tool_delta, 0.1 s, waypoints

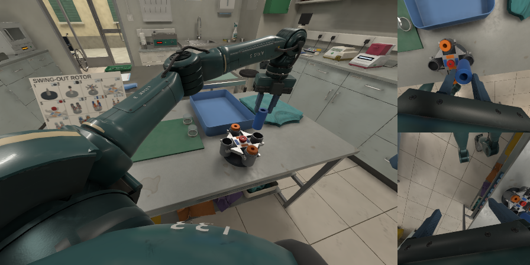R 351 160 86, 0 100 0, -82 0 57, 110. L 242 259 432, -1 100 0, 99 1 -12, 37. Base. Head 35 41. Camera 492, 0 66 76, 100 0 0

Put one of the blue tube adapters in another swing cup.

R500500500 L500516522499501500491 B500500500 E496498
